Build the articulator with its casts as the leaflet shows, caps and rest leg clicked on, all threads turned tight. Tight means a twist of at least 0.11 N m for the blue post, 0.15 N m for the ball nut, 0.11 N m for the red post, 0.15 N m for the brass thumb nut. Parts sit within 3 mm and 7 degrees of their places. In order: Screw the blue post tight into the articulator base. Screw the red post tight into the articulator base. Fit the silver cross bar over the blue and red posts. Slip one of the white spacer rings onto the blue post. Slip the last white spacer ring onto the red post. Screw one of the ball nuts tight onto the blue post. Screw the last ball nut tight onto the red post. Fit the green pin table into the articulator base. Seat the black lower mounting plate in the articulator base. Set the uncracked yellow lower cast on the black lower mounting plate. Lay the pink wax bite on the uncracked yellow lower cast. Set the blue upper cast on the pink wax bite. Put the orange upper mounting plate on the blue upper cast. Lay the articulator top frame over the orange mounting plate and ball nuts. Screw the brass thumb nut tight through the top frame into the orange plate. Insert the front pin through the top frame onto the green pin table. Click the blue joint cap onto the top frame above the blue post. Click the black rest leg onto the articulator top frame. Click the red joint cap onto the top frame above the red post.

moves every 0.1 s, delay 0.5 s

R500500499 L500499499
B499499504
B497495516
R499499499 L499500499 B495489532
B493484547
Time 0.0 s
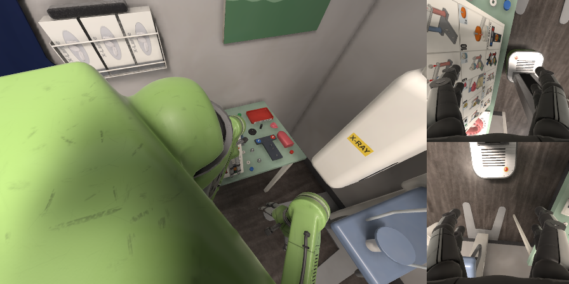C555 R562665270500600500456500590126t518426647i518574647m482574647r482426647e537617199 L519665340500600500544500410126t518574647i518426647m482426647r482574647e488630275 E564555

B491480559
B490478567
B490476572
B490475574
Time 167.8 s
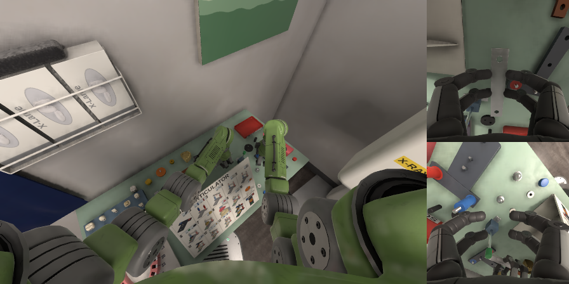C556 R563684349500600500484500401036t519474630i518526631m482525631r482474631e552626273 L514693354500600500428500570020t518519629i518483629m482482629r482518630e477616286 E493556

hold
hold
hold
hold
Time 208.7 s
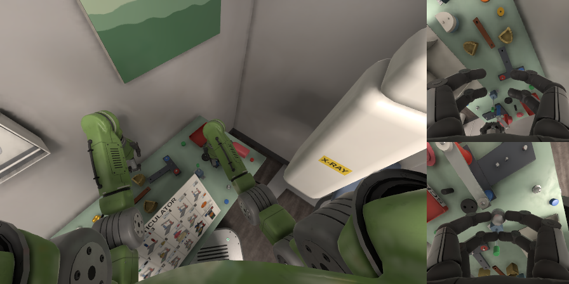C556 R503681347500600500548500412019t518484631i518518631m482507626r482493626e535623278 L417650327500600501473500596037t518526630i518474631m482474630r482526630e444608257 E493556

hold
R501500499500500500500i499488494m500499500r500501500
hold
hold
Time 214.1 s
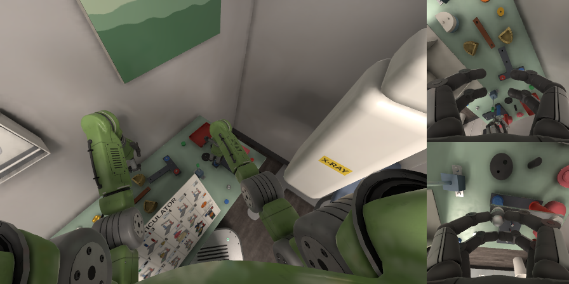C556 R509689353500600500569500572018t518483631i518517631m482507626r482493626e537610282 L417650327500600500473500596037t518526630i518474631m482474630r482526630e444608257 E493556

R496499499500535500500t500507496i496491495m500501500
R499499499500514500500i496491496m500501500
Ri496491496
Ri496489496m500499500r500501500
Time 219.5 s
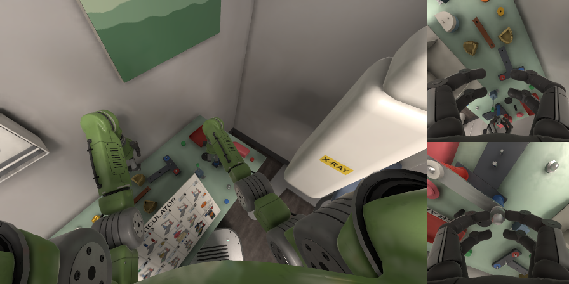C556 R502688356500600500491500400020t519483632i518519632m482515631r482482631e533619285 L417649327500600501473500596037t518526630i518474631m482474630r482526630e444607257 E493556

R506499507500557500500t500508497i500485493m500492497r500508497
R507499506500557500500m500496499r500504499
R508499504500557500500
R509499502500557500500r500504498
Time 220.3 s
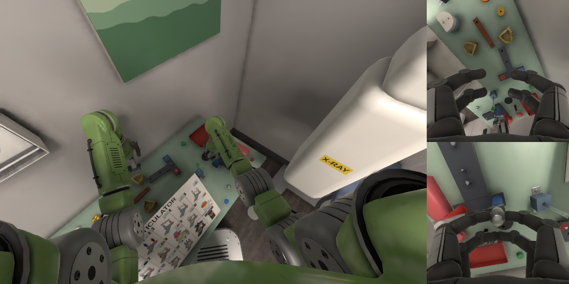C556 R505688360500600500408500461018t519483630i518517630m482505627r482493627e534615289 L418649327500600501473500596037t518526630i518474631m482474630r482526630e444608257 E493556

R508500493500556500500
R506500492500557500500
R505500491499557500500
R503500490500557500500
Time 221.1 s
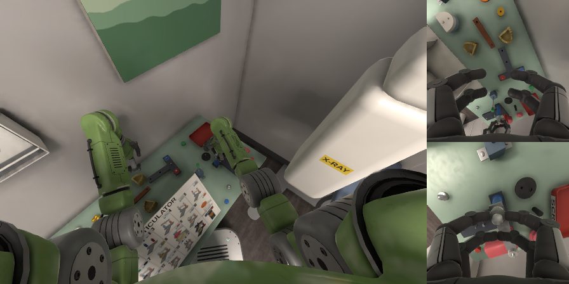C556 R511688357500600500468500595017t519483630i518517631m482505627r482493627e537610285 L418649327500600500473500596037t518526630i518474631m482474630r482526630e444608257 E493556

R494500493500557500500
R493500494500557500500
R493500496500557500500
R492500498500557500500
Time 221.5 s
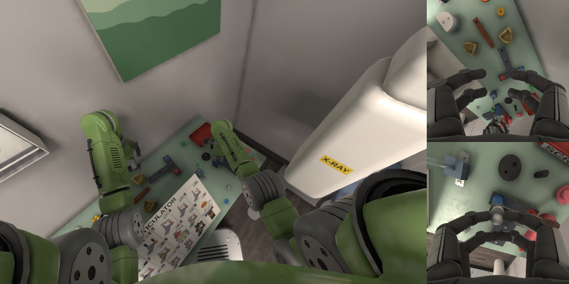C556 R511688354500600500548500588017t519483630i518516630m482505627r482493627e537608282 L417649327500600500473500596037t518526630i518474631m482474630r482526630e444607257 E493556

R492499499500553500500
R495499500500534501500
R499500500500513501500
hold
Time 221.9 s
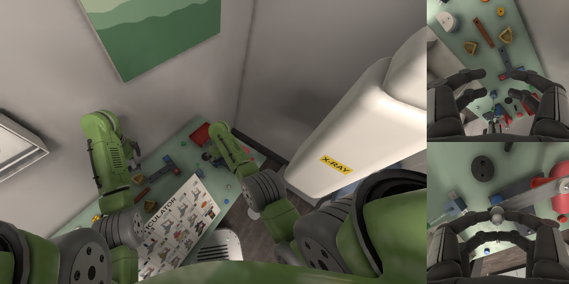C556 R508688351500600500597500525017t519483630i518516630m482505627r482493627e536604282 L417649327500600500473500596037t518526630i518474631m482474630r482526630e444608257 E493556

R500499499500500500500t500506497i500490496m500499500r500501500
Rt500504498i500494498m500503502r500498502
hold
R501500499t500503499i500495498m500501501r500499501
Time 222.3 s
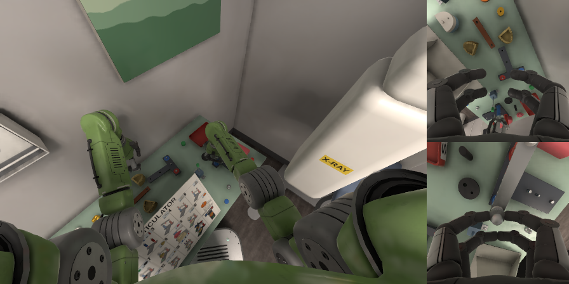C556 R505688351500600500594500465017t519483630i518516630m482505627r482493627e535602284 L417649327500600500473500596037t518526630i518474631m482474630r482526630e444607257 E493556

R501500499500498500500t500501499i500498499m500499499r500501499
R501500499500497500500t500499500i500499500r500501499e500504499
R501500499500496500500t500499500i500501500m500500499r500500499e501507498 Le500500501
R502500498500493500500t500498500i500501500m500501500r500498500
R504499498500475500500t500498500i500502500m500503500r500497500
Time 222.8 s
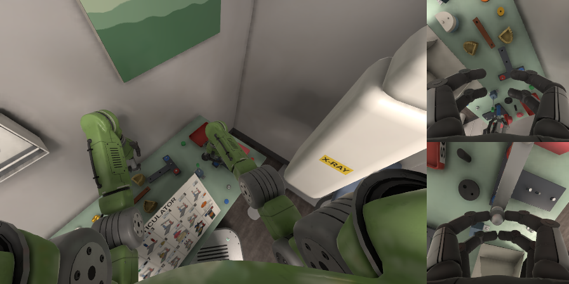C556 R505688351500600500593500464018t519482630i518517631m482508628r482491628e534602284 L417649327500600500473500596037t518526630i518474631m482474630r482526630e444607257 E493556

R507499499500455500500t500495500i500505500m500508501r500492501
R509499500500445500500t500495500i500507499m500513502r500489502
R509500501500443500500t500497500m500512502r500490502
R509500503500443500500t500501500i500501500m500508502r500493502
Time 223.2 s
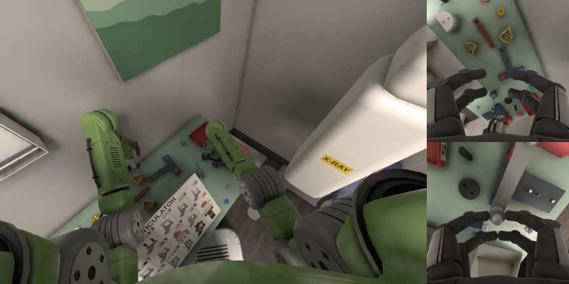C556 R506688351500600500596500471022t519480631i518518631m482507627r482491627e535603283 L417648327500600501473500596037t518526630i518474631m482474630r482526630e444607257 E493556

R508500505500443501500m500504501
R506499506500443501500i500498500m500502501
R504499506501443500500
R503499508501443500500t499500500
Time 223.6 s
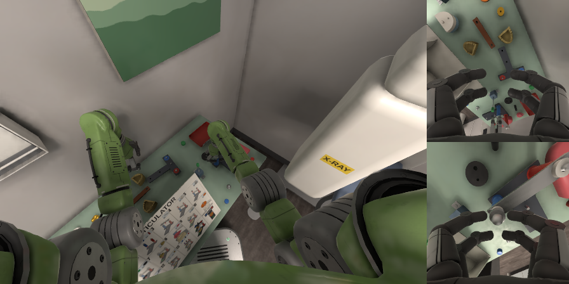C556 R509688352500600500591500541033t519475631i518524631m482518629r482481629e536606282 L417648327500600501473500596037t518526630i518474631m482474630r482526630e444607257 E493556

R501499508500443500500
R499499507500443500500
R497499507500443500500
R496500506500443500500
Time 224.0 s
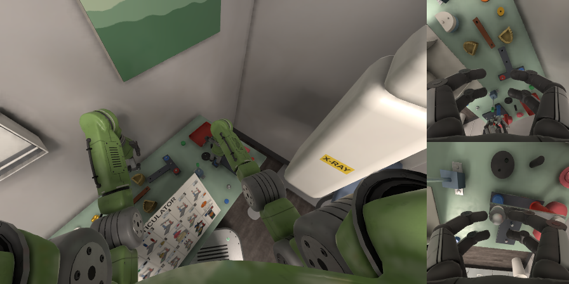C556 R511688354500600500532500595030t519477631i518523631m482522630r482478630e537608283 L417648327500600500473500596037t518526630i518474631m482474630r482526630e444607257 E493556

R495499505500443500500
R494499504500443500500
R493499503501443501500
R492500500500443501500
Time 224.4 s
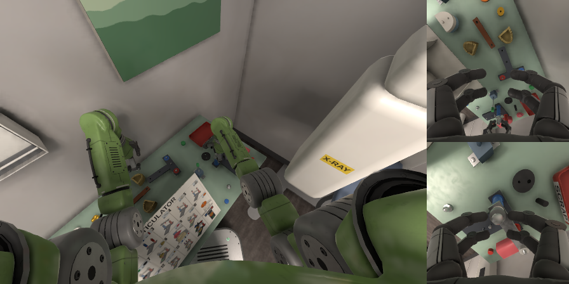C556 R511688358500600500452500588030t518477631i518523631m482522630r482478630e536610286 L417648327500600501473500596037t518526630i518474631m482474630r482526630e444607257 E493556

R492499499500443500500
R492499497501443500500
R492500495500444500500
R494499494500444500500
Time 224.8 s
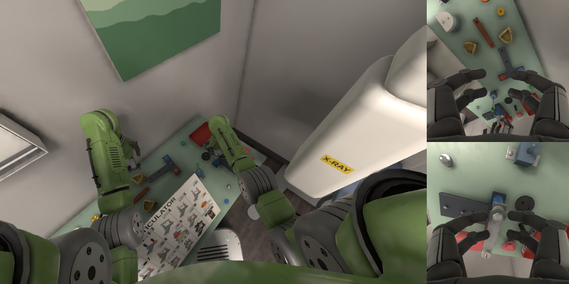C556 R508688360500600500403500524030t518477631i518523631m482522630r482478630e535612288 L417648327500600501473500596037t518526630i518474631m482474630r482526630e444607257 E493556

R495499493500443500500
R497499492500443500500
R498500491500447500500
R499500494500466501500
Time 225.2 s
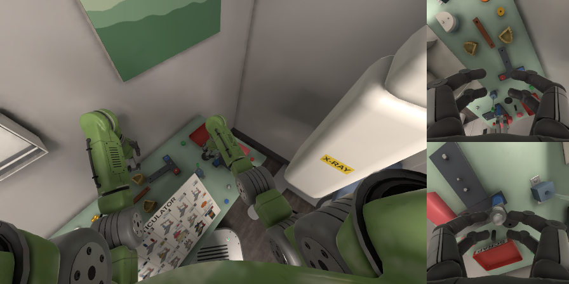C556 R505688359500600500416500445030t518477631i518523631m482522630r482478630e533614288 L417648327500600500473500596037t518526630i518474631m482474630r482526630e444607257 E493556

hold
R501499499500498500500
R501499499
hold
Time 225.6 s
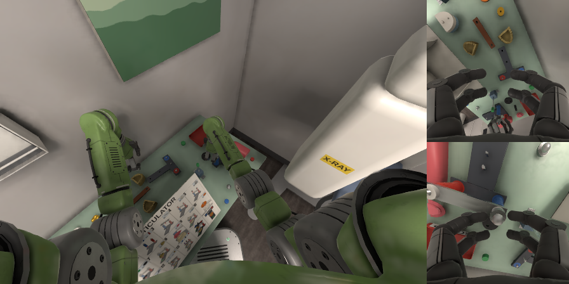C556 R503687356500600500481500402030t518477631i518523631m482522630r482478630e533617286 L417648327500600500473500596037t518526630i518474631m482474630r482526630e444607257 E493556

Rt500503500i500497500m500497500r500503500
R501499499500502500500t500508500i500491500m500492500r500508500
R501499500500504500500t500501500i500499500m500499500r500501500
R501500500500504500500t500502499i500496498m500496498r500504498
R501500500501504500500t500505497i500492495m500493496r500507496
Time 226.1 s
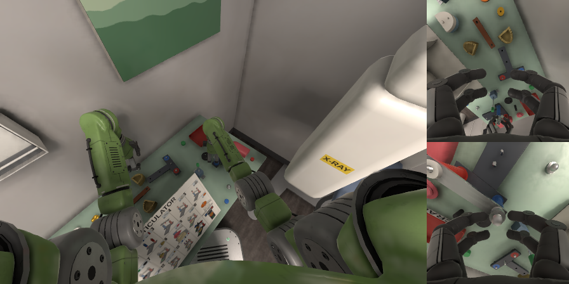C556 R503688356500600500493500400030t518477631i518523631m482522630r482478630e533618285 L417648327500600500473500596037t518526630i518474631m482474630r482526630e444607257 E493556

R501499500501504500500t500507496i500488493m500489494r500510494
R501499500500508500500i500490495m500492496r500508496
R502499503500525500500t500508497i500488495m500493498r500507498
R503498506500544500500i500488495
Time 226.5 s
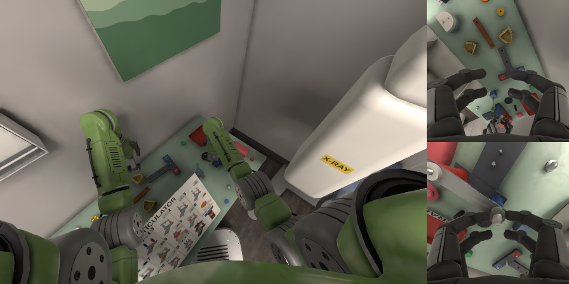C556 R503688356500600500489500401023t518480631i518520631m482518630r482482630e533617286 L417648327500600501473500596037t518526630i518474631m482474630r482526630e444607257 E493556

R505498507500555500500t501509497i500487495
R507499506500557500500r500502500
R508499504500557500500i500486494
R509500503500557500500
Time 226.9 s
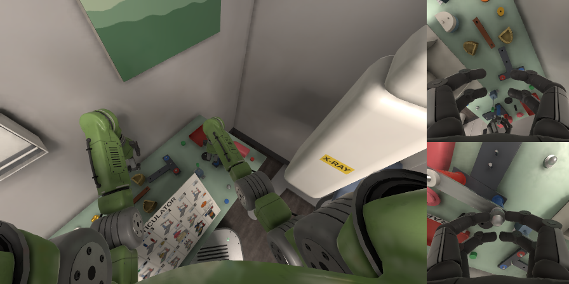C556 R503688357500600500472500404019t518483629i518518629m482508625r482492625e533617286 L417648327500600501473500596037t518526630i518474631m482474630r482526630e444607257 E493556

R509500501500557500500
R510500499500557500500
R510500497500557500500
R509500496500556500500
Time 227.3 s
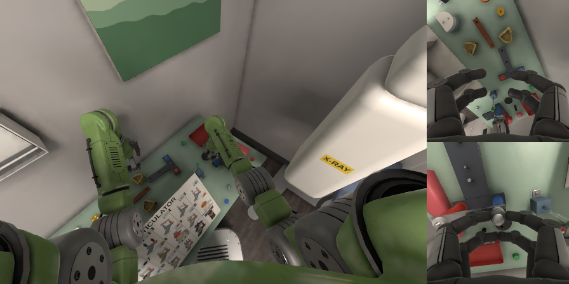C556 R505688359500600500411500454018t519484630i518518630m482507626r482493626e534614288 L418648327500600501473500596037t518526630i518474631m482474630r482526630e444607257 E493556

R508500494500556500500
R507500493500557500500
R506500492500557500500
R504500491500557500500
